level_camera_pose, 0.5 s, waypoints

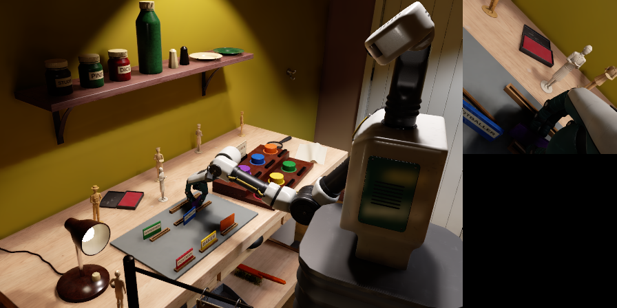R -110 763 1248, -6 100 4, -90 -7 42, 15, tips 15 32 125, 24 62 125, 6 62 125, -10 40 66, -22 39 60. Base. Camera 1684, 1 42 91, 100 -2 0
R473691562494600504410493542015t500500500i500500500m500500500r500500500l500500500 B500500500

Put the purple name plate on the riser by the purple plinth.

R473691562494600504410493542004t500506500i500496501m500494500
